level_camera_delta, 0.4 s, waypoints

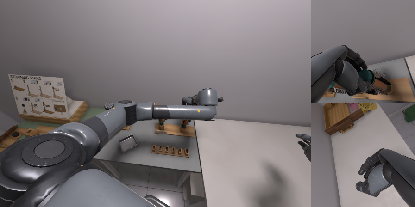R 588 416 213, 8 54 84, 69 59 -43, 17, tips 17 30 124, 25 64 124, 6 63 124, -13 40 66. L 206 513 460, 1 100 0, 32 0 -95, 31, tips 17 -22 124, 25 -69 125, 6 -70 125, -13 -40 67. Base. Camera 756, 0 70 71, 100 0 0

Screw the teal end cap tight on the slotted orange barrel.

R499500500500500500501t501500500i500500500m500500500r500500500 L498500501500578500482t502481496i499508498m500508497r500500497 B500500500
